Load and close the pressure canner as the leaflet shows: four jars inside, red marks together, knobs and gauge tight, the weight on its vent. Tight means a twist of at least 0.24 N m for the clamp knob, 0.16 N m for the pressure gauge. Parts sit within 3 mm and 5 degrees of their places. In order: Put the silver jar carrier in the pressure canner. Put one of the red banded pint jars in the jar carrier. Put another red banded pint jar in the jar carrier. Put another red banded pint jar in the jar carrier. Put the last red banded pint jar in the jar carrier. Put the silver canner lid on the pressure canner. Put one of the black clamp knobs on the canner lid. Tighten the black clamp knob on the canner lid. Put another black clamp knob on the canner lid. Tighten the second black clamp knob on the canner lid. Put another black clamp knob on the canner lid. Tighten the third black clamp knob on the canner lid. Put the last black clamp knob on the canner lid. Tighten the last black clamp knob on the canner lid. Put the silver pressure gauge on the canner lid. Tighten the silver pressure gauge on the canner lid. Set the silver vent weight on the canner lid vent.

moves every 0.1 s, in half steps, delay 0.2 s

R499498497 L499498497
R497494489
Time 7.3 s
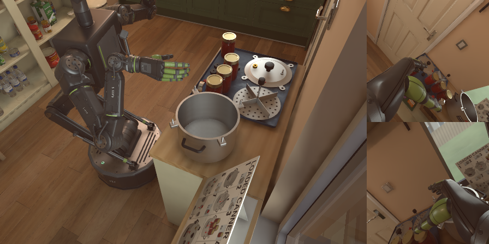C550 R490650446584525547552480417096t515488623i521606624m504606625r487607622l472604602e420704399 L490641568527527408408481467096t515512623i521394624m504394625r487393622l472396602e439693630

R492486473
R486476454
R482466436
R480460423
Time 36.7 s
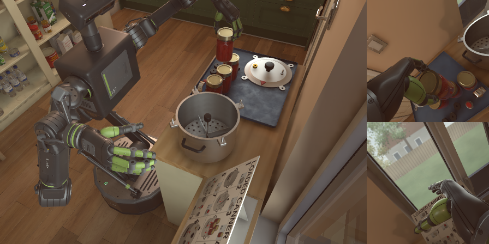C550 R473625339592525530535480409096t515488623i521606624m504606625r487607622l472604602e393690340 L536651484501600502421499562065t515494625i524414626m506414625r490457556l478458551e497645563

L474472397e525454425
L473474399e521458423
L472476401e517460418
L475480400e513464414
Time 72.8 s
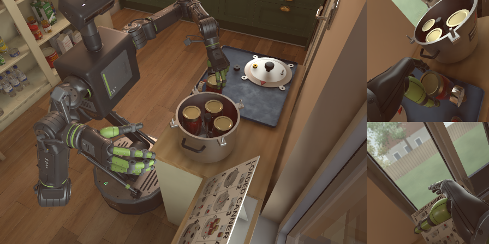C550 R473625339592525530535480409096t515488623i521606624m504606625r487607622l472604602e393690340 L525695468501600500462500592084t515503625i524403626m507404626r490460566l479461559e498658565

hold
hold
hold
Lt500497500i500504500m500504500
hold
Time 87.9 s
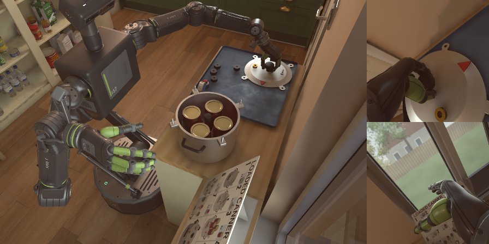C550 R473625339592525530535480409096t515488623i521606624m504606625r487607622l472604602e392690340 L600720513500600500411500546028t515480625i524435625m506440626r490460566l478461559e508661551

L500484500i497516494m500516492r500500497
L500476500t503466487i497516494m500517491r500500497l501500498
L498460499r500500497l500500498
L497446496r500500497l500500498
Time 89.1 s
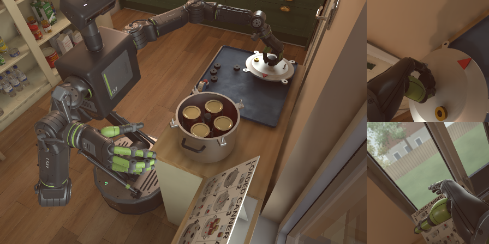C550 R474625339592525530535480409096t515488623i521606624m504606625r487607622l472604602e392690340 L600710514500600501411500546021t517475624i525438625m510440625r490459557l478459552e507658551

L495486497
L493484496
hold
hold
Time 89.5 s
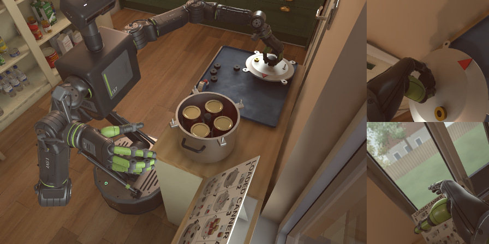C550 R474625339592525530535480409096t515488623i521606624m504606625r487607622l472604602e392690340 L600710513500600501411500547022t517475624i525437625m511439625r490458556l478458551e507658552

L496488498
hold
L495480497
L493460496t502467488m495520489r500499499
L486438488500504500500
L476416473498508499500
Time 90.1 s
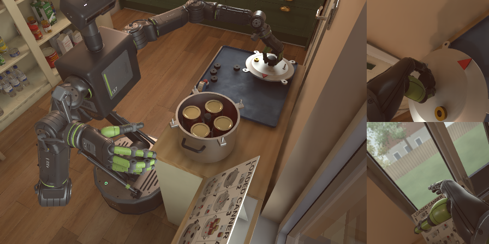C550 R474625339592525530535480409096t515488623i521606624m504606625r487607622l472604602e392690340 L600709513500600501411500546022t517475624i525437625m510439625r490458556l478458551e507657552

L463410459498514499500e493464505
L453414445498520499500t504468488m501517491
L444426435498526499500
L441436432498532499500
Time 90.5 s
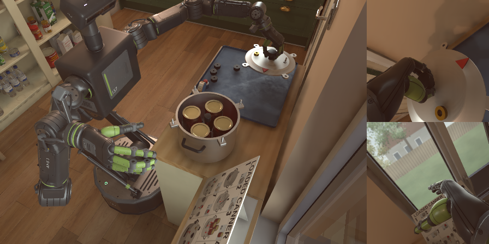C550 R474625340592525530535480409096t515488623i521606624m504606625r487607622l472604602e392690340 L596696508500600500414500551020t516474624i525437625m504441624r490457556l478458551e506652553

L441446429499536497500
L438452425499538497500t501468488m503515492e498484495
L435458424498538499500e499486493
L436460425498536499500e505490487
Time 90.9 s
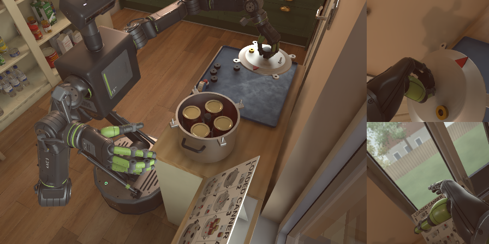C550 R474625339592525530535480409096t515488623i521606624m504606625r487607622l472604602e392690340 L584684494502600500428502569019t517474624i525437625m502442624r490457555l478458551e504649555

L436462425499536497500e507488483
L435462426499536497500e509488480
L435462426498536499500t499468488i495517494m497517490e512488474
L437464427498534499500e511484472
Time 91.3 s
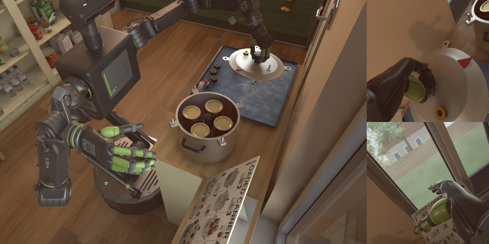C550 R473625339592525530535480409096t515488623i521606624m504606625r487607622l472604602e392690340 L572679480503600499447503585020t518474624i526437625m508441625r490457555l478458551e505646553

L437464427499534497500e511480467
L437464427499536497500e514484462
L435464426499536497500e517488457
L435464426499536497500e514484453
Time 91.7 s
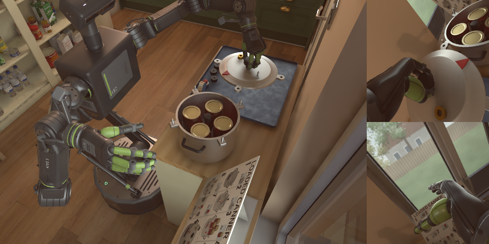C550 R474625339592525530535480409096t515488623i521606624m504606625r487607622l472604602e392690340 L557673463504600497475503597019t515474623i524437625m502442623r490457555l478458551e507643547

L437464427499536497500e512478448
L437464427499536497500e513480443
L437464427499534497500e512484440
L437468427500534496500e510484435
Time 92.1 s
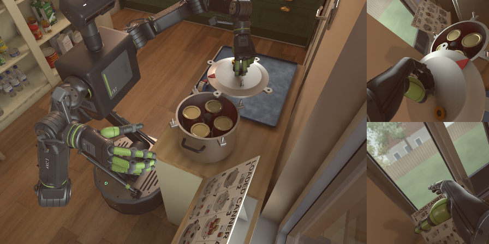C550 R473625339592525530535480409096t515488623i521606624m504606625r487607622l472604602e392690340 L543668447505600496503504600019t515474623i524437625m501442623r490457555l478458551e510640538

L435470426500534496500e507486433
L434474425499532497500t501469488i497519493m504516492e504482425
L430482423499528497500e501486428
L434494425499520497500e499490431
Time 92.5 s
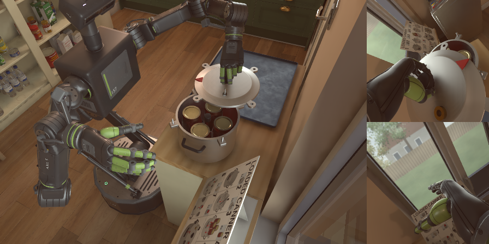C550 R473625339592525530535480409096t515488623i521606624m504606625r487607622l472604602e392690340 L529663430507600495528503596019t515474623i524437625m501442623r490457555l478458551e512637524

L445510438501514498500i496517494m498515492e498498444
L464524462e502506467
L480528482e503512490
L492520498498500499500e504510497
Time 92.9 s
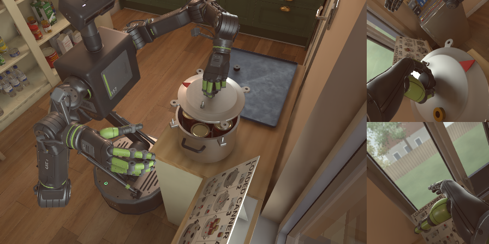C550 R473625339592525530535481409096t515488623i521606624m504606625r487607622l472604602e392690340 L515664414507600495544502590021t515475623i526438624m509441624r490457555l478458551e512635510

L496508503e502508501
L498496504t503467488m497516492e500502500
Le499498497
hold
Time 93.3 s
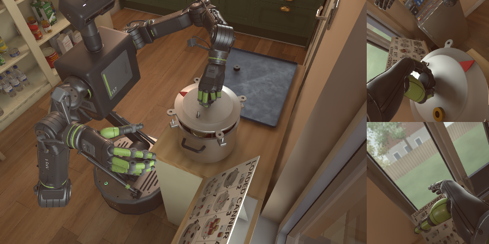C550 R473625339592525530535481409096t515488623i521606624m504606625r487607622l472604602e392690340 L513670411507600494545502589020t514475623i526438624m508441624r490457555l478458551e513638509

hold
hold
Lt504467488i496517494m500516491
L499490506
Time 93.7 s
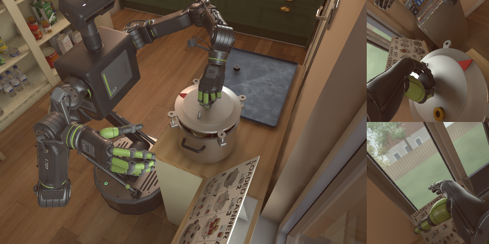C550 R473625339592525530535480409096t515488623i521606624m504606625r487607622l472604602e392690340 L513670411507600494545502589020t514475623i525438624m505441624r490457555l478458551e513638508

L500492509
hold
hold
L498488504
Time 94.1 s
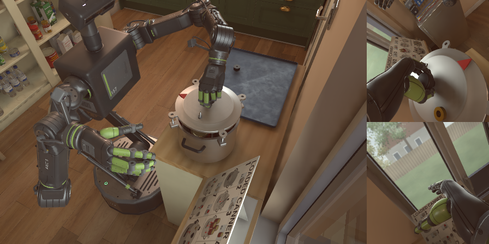C550 R473625339592525530535480409096t515488623i521606624m504606625r487607622l472604602e392690340 L513671412507600494545502589020t515475623i524438624m504442624r490457555l478458551e513638509

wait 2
L497494505
L494498506499500497500
L494500506497498496500
L495496504
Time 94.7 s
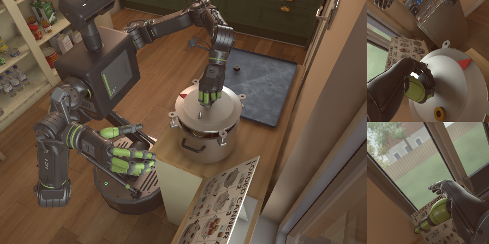C550 R473625339592525530535480409096t515488623i521606624m504606625r487607622l472604602e392690340 L513671412508600494545502589020t515475623i524438624m504442624r490457555l478458551e513638509

hold
hold
L498490504
L498494504
L498498504499500497500
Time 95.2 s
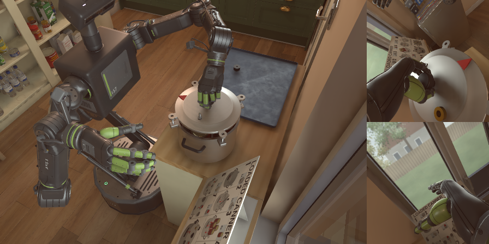C550 R473625339592525530535480409096t515488623i521606624m504606625r487607622l472604602e392690340 L513672412509599493544502590020t515475623i524438624m504442624r490457555l478458551e514639511

L498500504e498496504
L498500504e499498497
L498498504e500502500
L498500504e500502500
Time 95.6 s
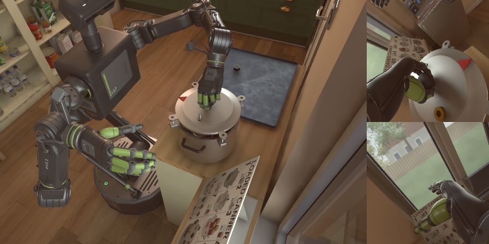C550 R473625339592525530535480409096t515488623i521606624m504606625r487607622l472604602e392690340 L513674412510599493544502590020t515475623i524438624m504442624r490457555l478458551e514639511

L498500504e500502500
L498502504e501504498
L498500504e501502498
L498500504e501502498
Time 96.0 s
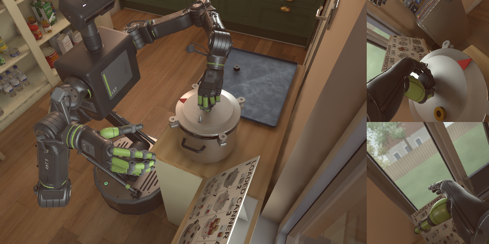C550 R473625339592525530535480409096t515488623i521606624m504606625r487607622l472604602e392690340 L513676412510599493544502590020t515475623i524438624m504442624r490457555l478458551e514640511

L496500503e501502498
L496500503e500502500
L498500504e500502500
L498500504e501504503
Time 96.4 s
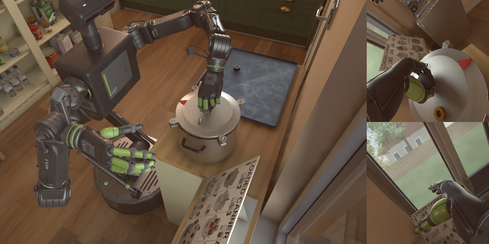C550 R473625339592525530535480409096t515488623i521606624m504606625r487607622l472604602e392690340 L513679412510599493544502590020t515475623i524438624m504442624r490457555l478458551e514641511

L498498504e501502498
Le499496497
Lt502467488i496518494
hold
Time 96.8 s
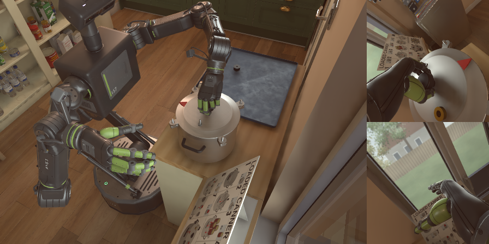C550 R473625339592525530535480409096t515488623i521606624m504606625r487607622l472604602e392690340 L513681412510599493544502590020t515475623i524438624m504442624r490457555l478458551e515642512

Lt502469489i497517494
L498500504t501484496i499509497m501508496
Lt501500500i501500500m501500500
Lt500502500i501498500m500498500
L498500504t500505500i500496500m499496500
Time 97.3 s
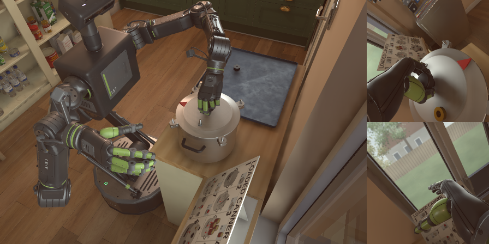C550 R473625339592525530535480409096t515488623i521606624m504606625r487607622l472604602e392690340 L513681412510599493544502590021t514475623i523437624m505441624r490457555l478458551e515641512

Lt500511500i500487500m499484500r500502502l500501502
Lt501523501i501476501m500470500r500501503l500501503
Lt501524500i500479500m502475500r500502507l501502506
Lt501520499i499489500m502488500l501501503
